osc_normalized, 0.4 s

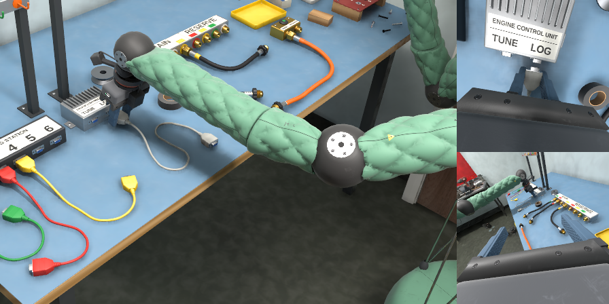R 525 -426 277, 78 56 -30, 56 -82 -8, 110. L 1060 -37 22, 21 -16 -97, -61 -79 0, 30. Camera 835 1175 941, -3 -77 -63, -100 -4 9

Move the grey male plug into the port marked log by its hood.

[-0.001, -0.001, 0.000, 0.000, 0.000, -0.001, -1.00, 0.004, -0.013, 0.001, 0.000, 0.000, -0.001, 0.99]
